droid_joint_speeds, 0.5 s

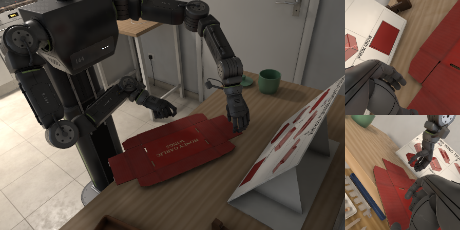R joints 28 15 -85 114 -22 -81 70, 365 91 33, 29 10 -95, 90 32 31, 29, tips 13 11 91, 13 67 91, 5 36 62, -8 34 55, -18 33 50. L joints 78 35 -101 71 86 -41 -1, 613 166 57, -10 8 -99, -78 62 13, 44, tips 12 -11 105, 17 -68 106, 3 -68 105, -10 -68 102, -23 -69 92. Torso joints 798. Base. Camera 955 -491 682, -55 57 -61, 77 63 -10

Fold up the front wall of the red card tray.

[0.00, 0.00, 0.00, 0.01, 0.00, 0.00, 0.00, 0.65, 0.000, 0.000, 0.000, 0.000, 0.000, 0.000, 0.000, 0.000, 0.000, 0.000, 0.000, 0.000, 0.000, 0.000, 0.000, 0.00, 0.01, 0.00, 0.01, -0.01, 0.00, 0.01, 0.45, 0.000, 0.000, 0.000, 0.000, 0.000, 0.000, 0.000, 0.000, 0.000, 0.000, 0.000, 0.000, 0.000, 0.000, 0.000, 0.000, 0.000, 0.000, 0.000]
